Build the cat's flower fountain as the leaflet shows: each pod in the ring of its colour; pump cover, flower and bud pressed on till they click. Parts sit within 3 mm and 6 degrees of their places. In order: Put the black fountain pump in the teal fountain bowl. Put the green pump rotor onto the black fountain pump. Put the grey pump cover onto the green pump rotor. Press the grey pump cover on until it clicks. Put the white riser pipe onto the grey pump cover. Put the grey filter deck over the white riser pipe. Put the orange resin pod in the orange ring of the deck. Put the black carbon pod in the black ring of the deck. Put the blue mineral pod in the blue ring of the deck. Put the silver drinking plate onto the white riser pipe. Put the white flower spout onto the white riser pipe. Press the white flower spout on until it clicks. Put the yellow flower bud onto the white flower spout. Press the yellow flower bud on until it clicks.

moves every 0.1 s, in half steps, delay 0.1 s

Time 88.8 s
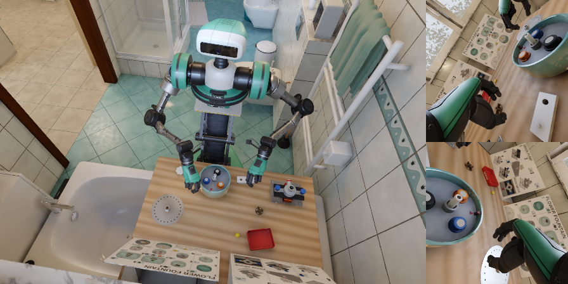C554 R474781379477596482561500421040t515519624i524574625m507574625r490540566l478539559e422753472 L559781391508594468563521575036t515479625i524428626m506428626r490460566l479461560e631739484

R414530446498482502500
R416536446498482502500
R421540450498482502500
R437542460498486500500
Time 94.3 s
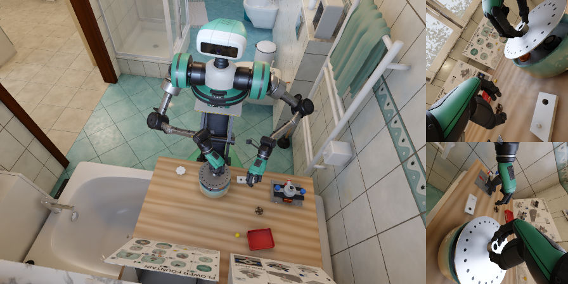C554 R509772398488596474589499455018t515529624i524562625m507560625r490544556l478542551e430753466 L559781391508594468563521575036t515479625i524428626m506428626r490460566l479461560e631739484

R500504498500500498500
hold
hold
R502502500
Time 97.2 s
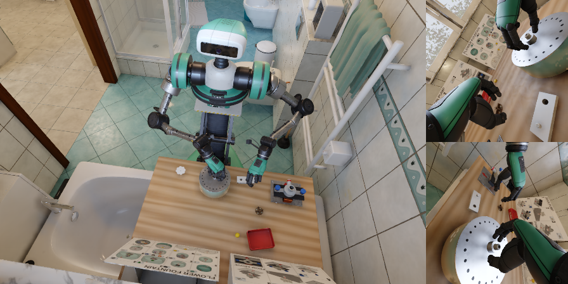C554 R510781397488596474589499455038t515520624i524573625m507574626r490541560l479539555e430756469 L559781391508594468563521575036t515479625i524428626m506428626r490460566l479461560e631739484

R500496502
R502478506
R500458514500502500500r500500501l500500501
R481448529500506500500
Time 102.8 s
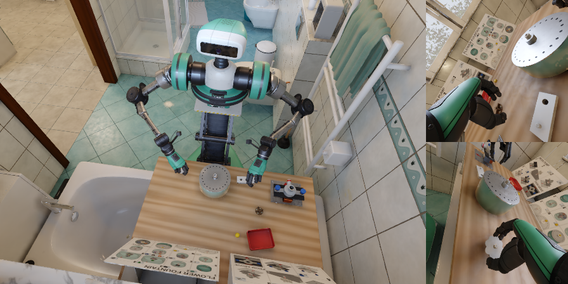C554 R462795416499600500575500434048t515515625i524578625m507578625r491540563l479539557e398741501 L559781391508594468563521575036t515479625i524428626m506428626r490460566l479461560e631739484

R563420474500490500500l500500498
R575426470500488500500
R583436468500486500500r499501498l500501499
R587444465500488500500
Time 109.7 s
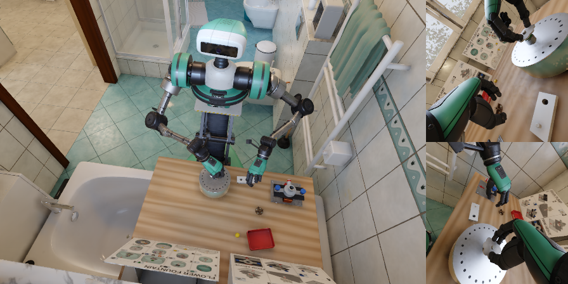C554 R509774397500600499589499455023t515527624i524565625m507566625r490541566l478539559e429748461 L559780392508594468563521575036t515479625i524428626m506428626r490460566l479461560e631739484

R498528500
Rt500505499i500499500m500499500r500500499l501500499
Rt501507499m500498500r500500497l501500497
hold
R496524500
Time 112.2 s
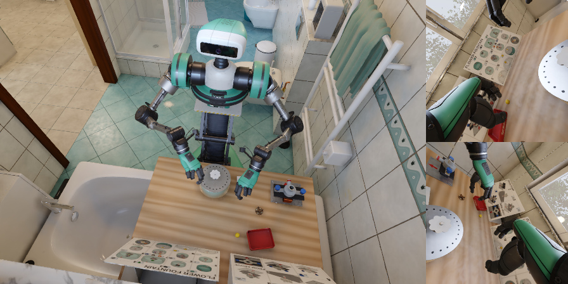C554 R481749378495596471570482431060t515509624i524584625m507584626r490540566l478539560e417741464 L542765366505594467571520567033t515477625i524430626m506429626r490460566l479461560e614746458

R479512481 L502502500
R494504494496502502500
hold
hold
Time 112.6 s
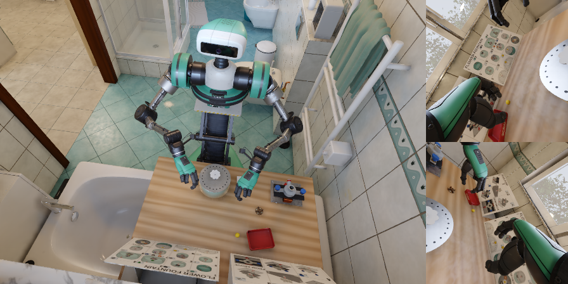C554 R477751374493594467566479428060t515509624i524584625m507584626r490540566l478539560e415742466 L542765366504594467571521567033t515477625i524430626m506429626r490460566l479461560e613747457

R500502500
R500510500e498508500 L500510500e498512500
R500526500e498528498 L500528500e498530498
R500544500502500500500e500548496 L500544500502500500500e500544496
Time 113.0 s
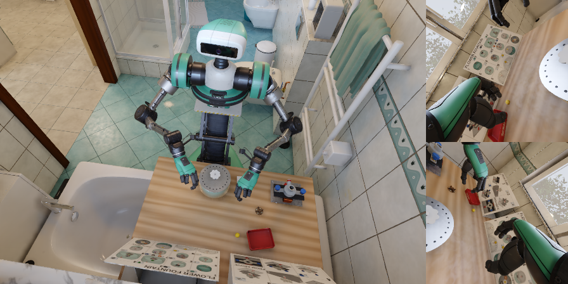C554 R477754374493594466566479428060t515509624i524584625m507584626r490540566l478539560e415745467 L542768366504594466571521567033t515477625i524430626m506429626r490460566l479461560e613750457

R500554498e502558496 L500554498e502548496
R500552498e500556498 L500552498e504548498
R502546500e498552496 L500546500e504546498
R500538502e498550494 L500538502e504544496
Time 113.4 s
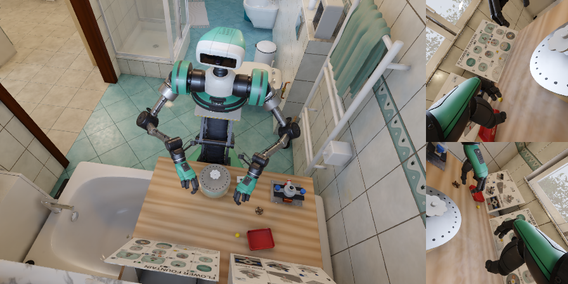C554 R477765373493594467566480428060t515509624i524584625m507584626r490540566l478539560e415754466 L542779366504594467571520567033t515477625i524430626m506429626r490460566l479461560e613758457

R500536502e498550494 L500536502e504544494
R500536500e498550492 L500534500e504544494
R500528500e498546490 L500528500e506542492
R500512502e498536488 L500514500e506532490
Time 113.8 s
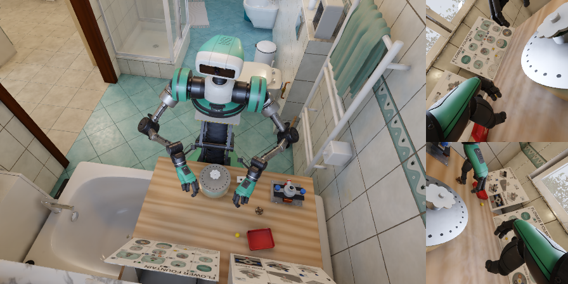C554 R477774373493594467566480428060t515509624i524584625m507584626r490540566l478539560e415768464 L542788366504594467571520567033t515477625i524430626m506429626r490460566l479461560e614770455

R500500502498500500500 L500500500498500500500
hold
R500498502
hold
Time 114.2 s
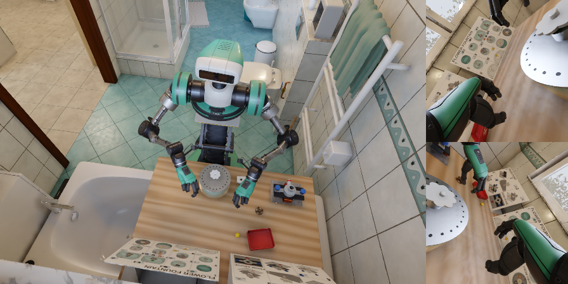C554 R477773373493594466566479428060t515509624i524584625m507584626r490540566l478539560e414770463 L542787366504594466571521567033t515477625i524430626m506429626r490460566l479461560e615771455

L500502500
L498494494502498500500
L491480482504492498500
L485476460506486494500
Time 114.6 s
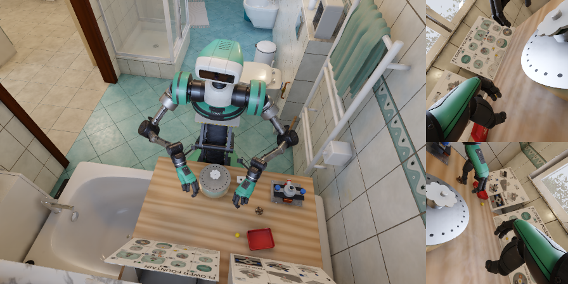C554 R477774374493594466566479428060t515509624i524584625m507584626r490540566l478539560e415770463 L542787365505594467570520568033t515477625i524430626m506429626r490460566l479461560e614771454

L476486435508482492500
L474500417510478490500
L475512411510478490500
L477520413510478490500
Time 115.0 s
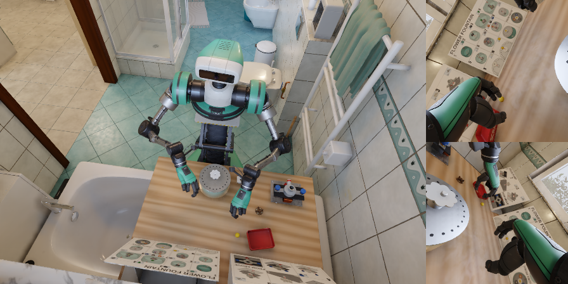C554 R477774374493594466566479428060t515509624i524584625m507584626r490540566l478539560e415770463 L537785350515596475561511579033t515477625i524430626m506429626r490460566l479461560e601771441

L482530417508478490500
L488536426506480490500
L494540446506484492500
L499534470502490494500
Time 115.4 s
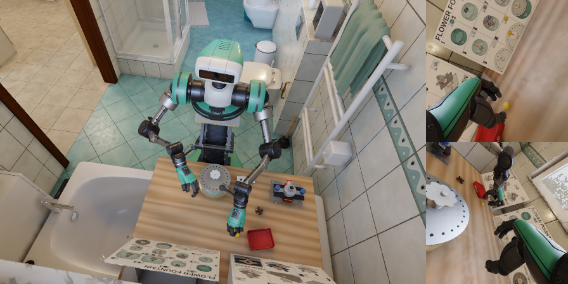C554 R477774374493594466566479428060t515509624i524584625m507584626r490540566l478539560e415770463 L535791333525596485548501588033t515477625i524430626m506429626r490460566l479461560e584765429

L502518488
L502506498
L502502502500500500500
hold
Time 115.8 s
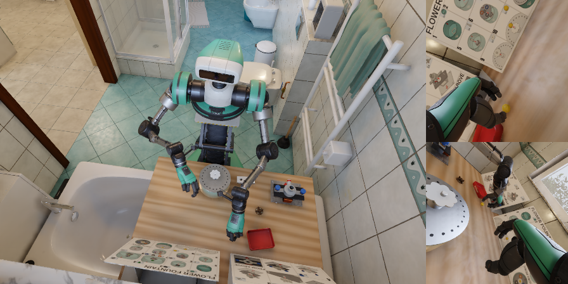C554 R477774374493594466566479428060t515509624i524584625m507584626r490540566l478539560e415770463 L535794330528595486545500589033t515477625i524430626m506429626r490460566l479461560e580764427

hold
L504502498502500508500
L508504496506500516500
L514508494513500526500
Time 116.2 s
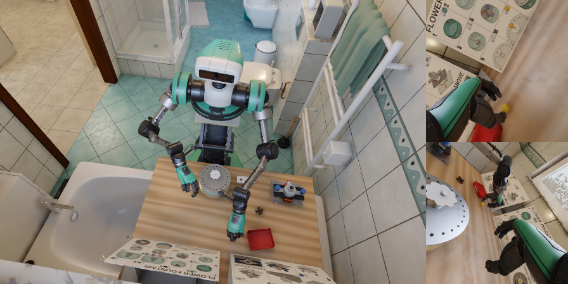C554 R477774374493594466566479428060t515509624i524584625m507584626r490540566l478539560e415770463 L535795330524596488545500589033t515477625i524430626m506429626r490460566l479461560e580764427

L514510494515500530500
L514510494515500528500
L510512494513500524500
L506522496506498516500
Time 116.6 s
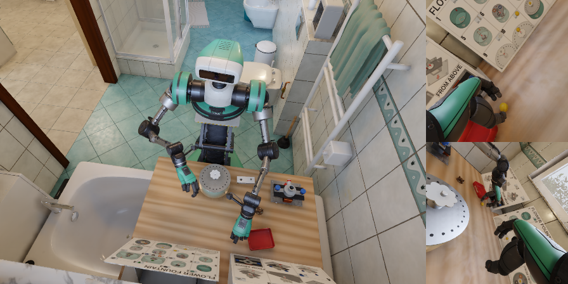C554 R477774374493594466566479428060t515509624i524584625m507584626r490540566l478539560e415770463 L538797329504600498545500589033t515477625i524430626m506429626r490460566l479461560e581764427

L504530500
L502522502500500500500
hold
L500500500
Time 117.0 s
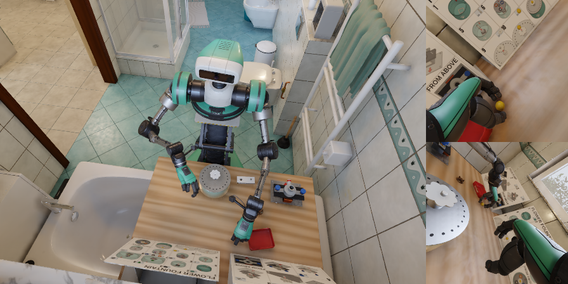C554 R477774374493594466566479428060t515509624i524584625m507584626r490540566l478539560e415770463 L538802329499600500545500589033t515477625i524430626m506429626r490460566l479461560e580765427

hold
Lt500496500i500504500m500504500
Lt500493500i500506500m500506500
Li500506500m500506500
Lt500493499i500506499m500506499
Lt499494499i500506499m500506499
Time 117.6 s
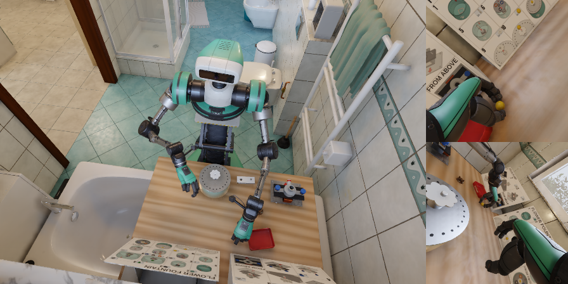C554 R477774374493594466566479428060t515509624i524584625m507584626r490540566l478539560e415770463 L538802329500600500545500589021t516471625i524436626m506435626r490460566l479461560e580765427

Lt499494500i500506500m500505500
Lt500499499i499500500m500501500
Lt500494498i499501499m500502498r500500499l500500499
L500498502t501490497i499502499m500504498r500500497l501500497
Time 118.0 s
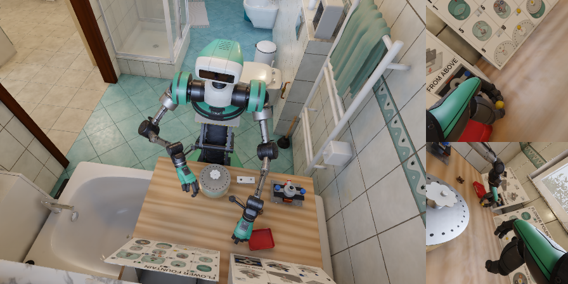C554 R477774374493594466566479428060t515509624i524584625m507584626r490540566l478539560e415770463 L538802329500600500545500589017t515470625i524439626m506437626r490460566l479461560e580765427

L496478510500504500500t501491497i499503499
L491456522500508500500i499504499r500500497l501499497
L481442547500514500500t500493498m500505498r500500497l501500497
L474440569500520500500l500500498
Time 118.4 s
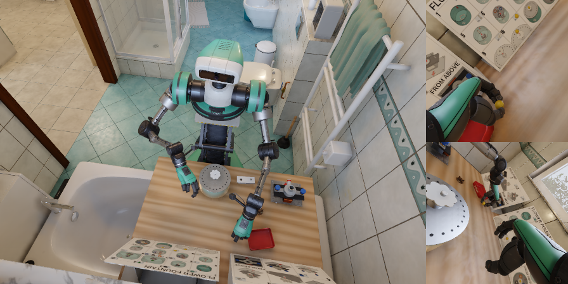C554 R477774373493594466566479428060t515509624i524584625m507584626r490540566l478539560e415770463 L536796332500600500549500587015t516468624i524438625m506437626r490460562l479461556e583766429

L470442579500522500500r500500497l500500498
L466446583502524500500
L464450585502524500500t500492498r500499497l500499498
L464454585502524500500
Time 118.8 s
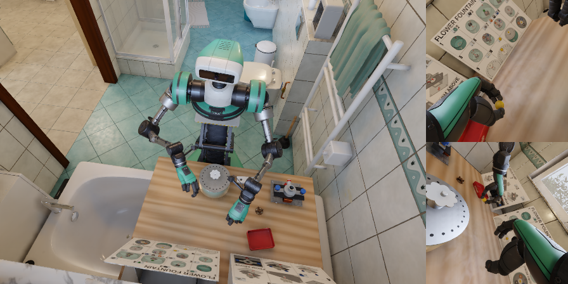C554 R477774374493594466566479428060t515509624i524584625m507584626r490540566l478539560e415770463 L530785347500600499561501579015t516468624i523439625m506438625r490460559l479461554e588768432

L465456587504524502500
L465456587504524500500r500499499l500499498e512500504
L465458589502524500500
L465460589502524500500
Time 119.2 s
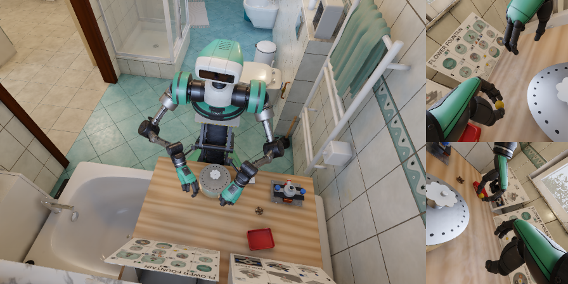C554 R477774374493594466566479428060t515509624i524584625m507584626r490540566l478539560e415770463 L523775366500600500574500567015t515468624i523439625m506438625r490459557l478459552e591769434

L463464591502524500500r499499499l500499500
L463468591502524500500
L464478583504522500500
L470488573504520500500
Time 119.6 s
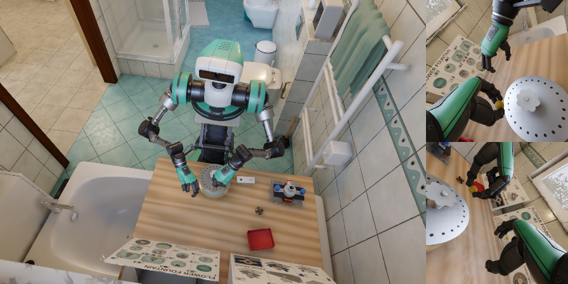C554 R477774374493594466566479428060t515509624i524584625m507584626r490540566l478539560e415770463 L515768386501600499585500553015t515468624i523439625m506438625r490458556l478458551e591770435

L479506551502514502500
L487520530502508502500
L494516514502504500500
hold
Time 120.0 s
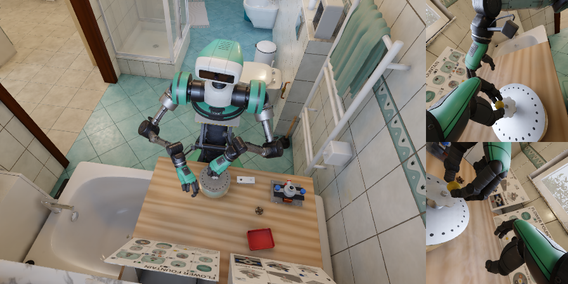C554 R477774374493594466566479428060t515509624i524584625m507584626r490540566l478539560e415770463 L510769398500600501590500544015t515468624i523439625m506438625r490458556l478458551e590773436

hold
hold
L500504502
L500508504
L500506504
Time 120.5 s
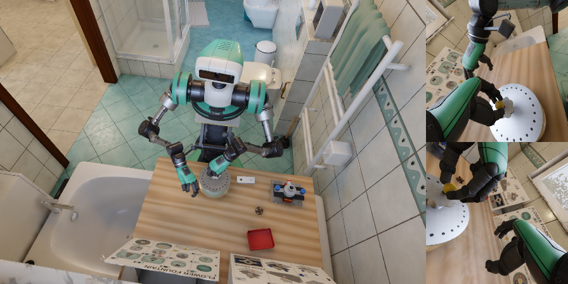C554 R477774374493594466566479428060t515509624i524584625m507584626r490540566l478539560e415770463 L510770398500600501590499543015t515468624i523439625m506438625r490458556l478458551e591773437

hold
L500500500
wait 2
L502502502
L502506502
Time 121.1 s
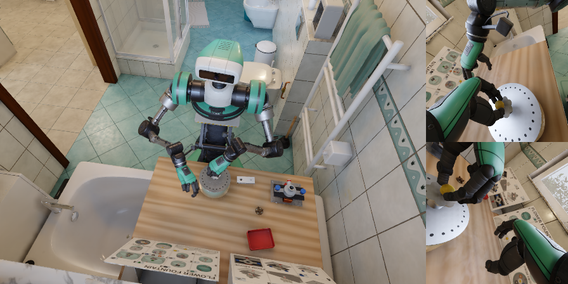C554 R477774374493594466566479428060t515509624i524584625m507584626r490540566l478539560e414770463 L510771399500600501590499543015t515468624i523439625m506438625r490458556l478458551e591774437

L500508500
L500510500
hold
hold
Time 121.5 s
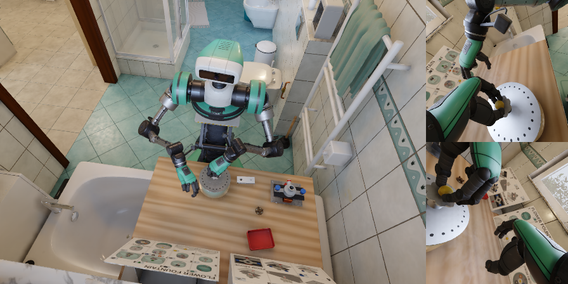C554 R477774374493594466566479428060t515509624i524584625m507584626r490540566l478539560e414770463 L510773399500600501590499543015t515468624i523439625m506438625r490458556l478458551e592774438

hold
Lt500496499i500502499m500502499
Lt501500500i500501500m500501500
Lt500501500i500499500m500499500
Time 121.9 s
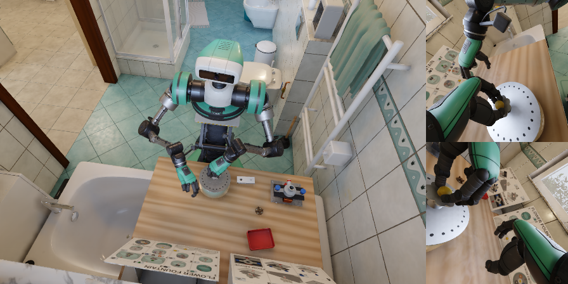C554 R477774374493594466566479428060t515509624i524584625m507584626r490540566l478539560e414770463 L510773399500600501590499543016t515469624i524439625m506438625r490458556l478458551e592774438

Lt500501500i500498500m500498500
Lt500502500i500497500m500497500
Lt500503500i500497500m500497500
Lt500503500i500496500m500496500r500500501l500500501
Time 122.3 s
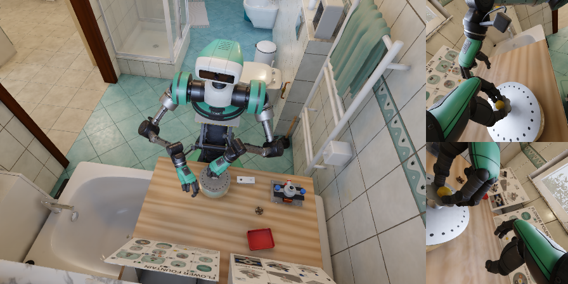C554 R477774374493594466566479428060t515509624i524584625m507584626r490540566l478539560e414770463 L510773399500600501590499543021t516471624i524436625m506435625r490458556l478458551e592774438

Lt500503500r500500503l501502503
Li500497500r500501503l501503504
Lt499501500r500502507l500501504
L500492500r500501505l500500503
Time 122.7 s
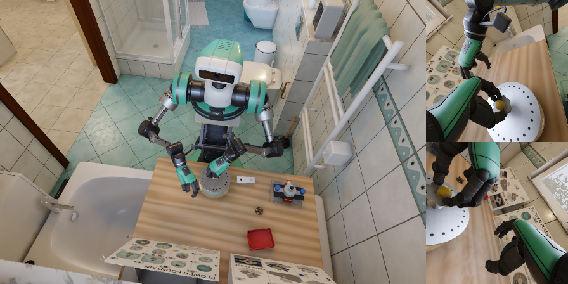C554 R477774374493594466566479428060t515509624i524584625m507584626r490540566l478539560e414770463 L510773399500600501590499543027t516474624i524432625m506432625r490459560l478460554e592774438

L500480500l500500503
L498474500r500500502
L498472498498502500500r500500502
L498478498l501500501
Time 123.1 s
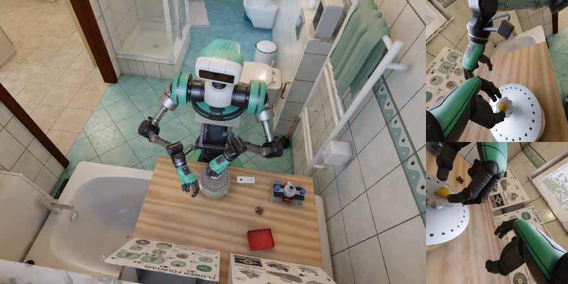C554 R477774374493594466566479428060t515509624i524584625m507584626r490540566l478539560e415770463 L510768398500600500590500543028t515474624i524431625m506432625r490460565l478461558e590772436

Ll501500501
hold
Ll500500501
hold
Lt500495500i500505500m500505500
hold
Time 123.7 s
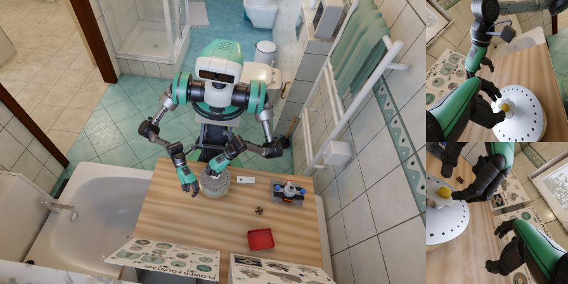C554 R477774374493594466566479428060t515509624i524584625m507584626r490540566l478539560e415770463 L509767398500600500591500542028t515474624i524432625m506432625r490459566l478461559e590772435

Lt500495500i500505500m500505500
Lt500496500i500505500m500505500
Lt500496500i500505500m500505500
Lt500496500i500505500m500505500
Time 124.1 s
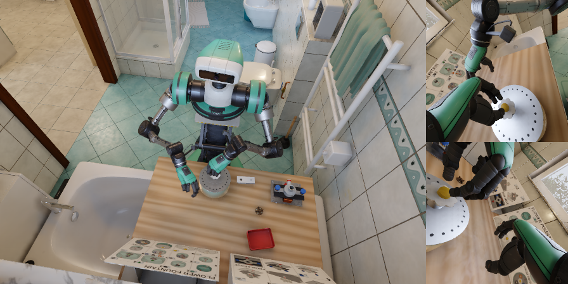C554 R477774374493594466566479428060t515509624i524584625m507584626r490540566l478539560e414770463 L510767398500600500591500542013t515467624i524439625m506440625r490459566l478461559e590772435

Lt500496500i500505500m500505500
Lt500496500i500505500m500505500
Lt500496500i500505500m500505500
Lt500495500i500506500m500505500
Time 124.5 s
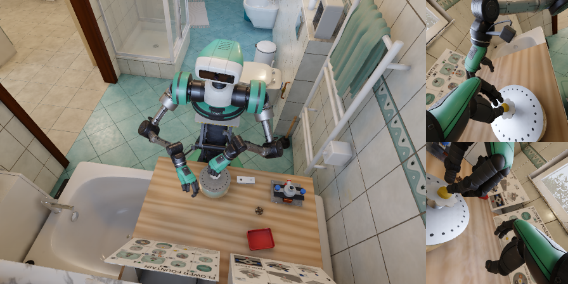C554 R477774374493594466566479428060t515509624i524584625m507584626r490540566l478539560e414770463 L510767398500600500591500542003t515463624i524445626m506445626r490459566l478461559e590772435

Lt500495500
Li500502500m500501500
L500504500t500495498i499503498m500503498r500500499l501500499
L500512500500498500500t500493497i499504498m500504498r500500497l501500498
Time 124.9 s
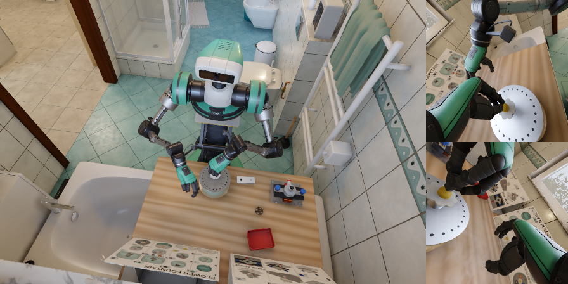C554 R477774374493594466566479428060t515509624i524584625m507584626r490540566l478539560e414770463 L510767398500600500591500542000t515459625i524449626m506448626r490459566l478461559e590772435

L500518500t500496499i499503499m500503499l501500497
L500518502r500500497
L500518502r500499497l500500498
L500522500t501495498m500502499
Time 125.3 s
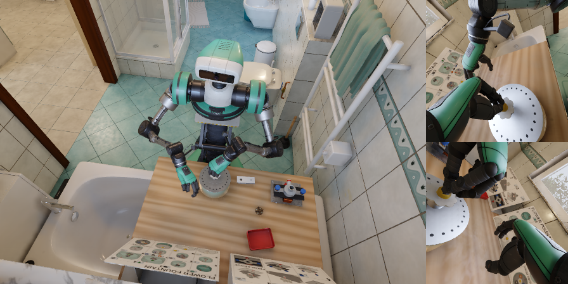C554 R477774374493594466566479428060t515509624i524584625m507584626r490540566l478539560e414770463 L509770398500600500590500543000t515459625i524450626m506450625r490460562l479461556e591773437

L500524500t501493497i499504498m500503499r500499498l500499498
L500524500i499503499r500499498
Li499503499r500499498l500499498
Lr500499498
hold
L500512500t501494498i500501499m499501499
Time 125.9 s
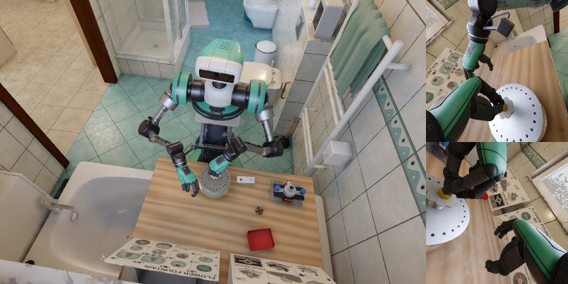C554 R477774374493594466566479428060t515509624i524584625m507584626r490540566l478539560e415770463 L509770398500600499590501543000t515459624i524451625m507450624r490458559l478459553e591773437

L500494500t500502500i501494501m500494501r500502503l500500502
L500480500t500512501i502484502m501486501r500501504l501502505
L500474500t500515501i500485501m500484501r500500504
L500480502i499489499r500500504l500500503
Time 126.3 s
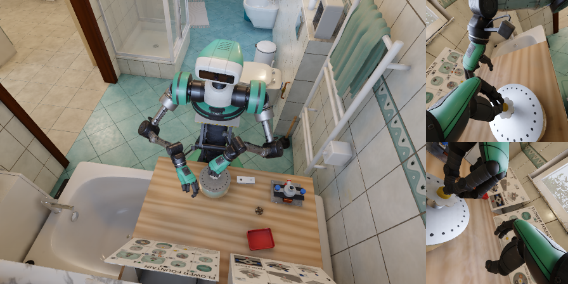C554 R477774373493594467566479428060t515509624i524584625m507584626r490540566l478539560e414770463 L510768398500600500590499543003t515462624i525444626m507444625r490459561l478460555e590772436

L500490502r500500502l500500502
Lr500500502
Li500499500r500501502
hold
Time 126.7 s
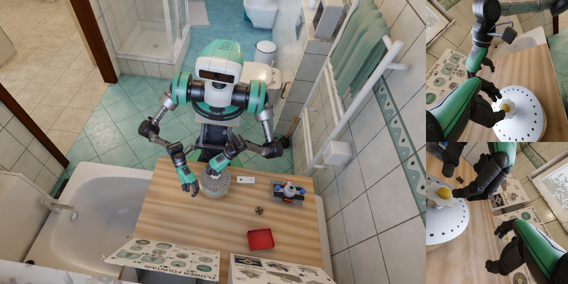C554 R477774374493594466566479428060t515509624i524584625m507584626r490540566l478539560e414770463 L510766398500600500590500543025t515473625i524433625m506433626r490459564l479461559e590771435

L508488496498498500500t500504500i500495500m500496500
L524468489494492500500t500510500i500490500m500490500
L545458479488486500500t500515500i500486500m500486500
L567458466484480498500t500513500i500487500m500487500
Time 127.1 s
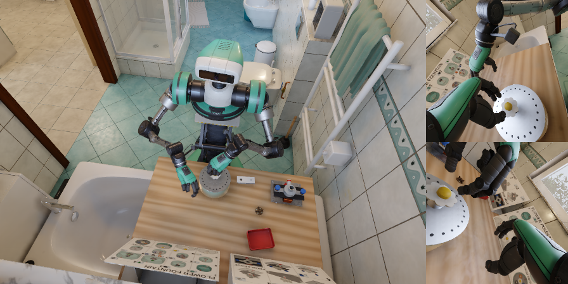C554 R477774374493594466566479428060t515509624i524584625m507584626r490540566l478539560e414770463 L513761396500600497588501547039t515480625i524426625m506426626r490460566l479461559e592769434

L583464458482478499500i500492500
L587470455482478501500
L587478455484478500500
L589482453482478499500
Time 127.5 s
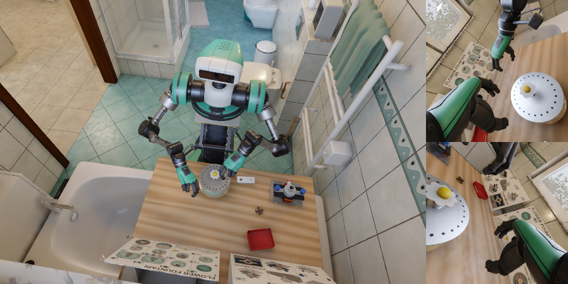C554 R477774374493594466566479428060t515509624i524584625m507584626r490540566l478539560e415770463 L528755388501599485581508558059t515490625i524416625m506416626r490460566l479461559e601767437

L589490451482478499500e543500535
L589498449482476499500
L577510454484478498500
L557522462486484498500
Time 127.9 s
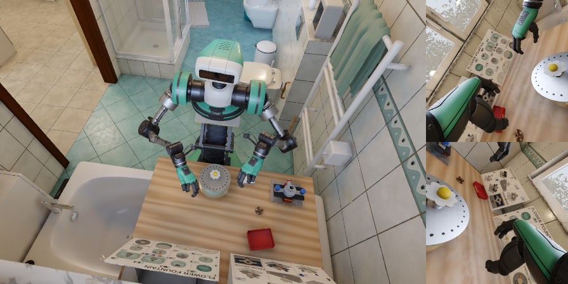C554 R477774374493594466566479428060t515509624i524584625m507584626r490540566l478539560e414770463 L548752377505596473570516570060t515490625i524416625m506415626r490460566l479461559e611766445

L533522475490490498500
L514510490
hold
hold
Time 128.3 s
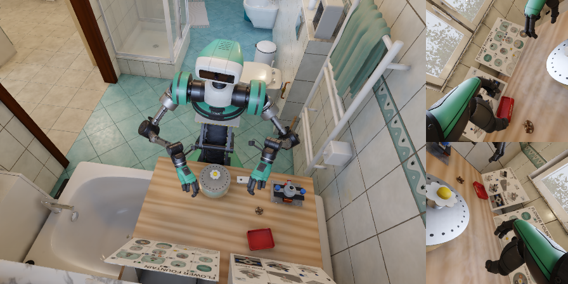C554 R477774374493594466566479428060t515509624i524584625m507584626r490540566l478539560e415770463 L556756371508594467564521574060t515490625i524416625m506415626r490460566l479461559e615768450

L498500500
hold
hold
hold
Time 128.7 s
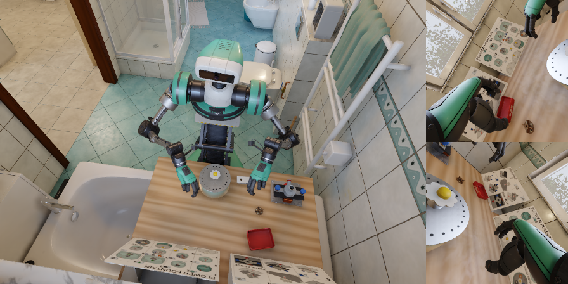C554 R477774374493594466566479428060t515509624i524584625m507584626r490540566l478539560e415770463 L556756371508594467564521574060t515490625i524416625m506415626r490460566l479461559e615768450

hold
hold
hold
hold
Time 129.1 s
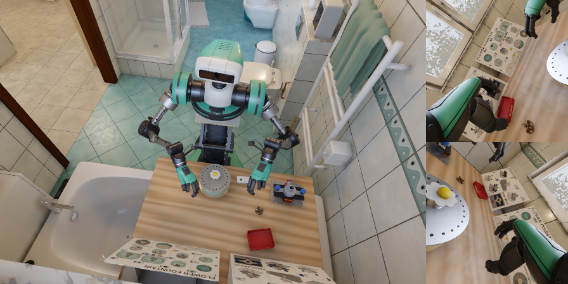C554 R477774374493594466566479428060t515509624i524584625m507584626r490540566l478539560e415770463 L556756371508594467564521574060t515490625i524416625m506415626r490460566l479461559e615768450

hold
hold
hold
hold
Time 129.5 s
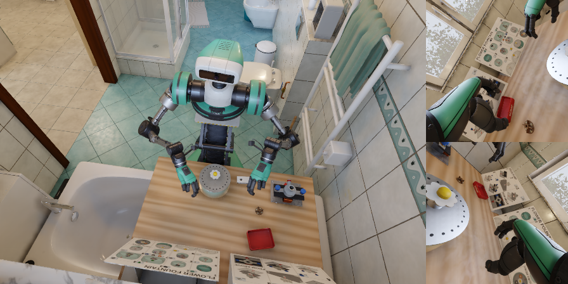C554 R477774374493594466566479428060t515509624i524584625m507584626r490540566l478539560e415770463 L556756371508594467564521574060t515490625i524416625m506415626r490460566l479461559e615768450

done
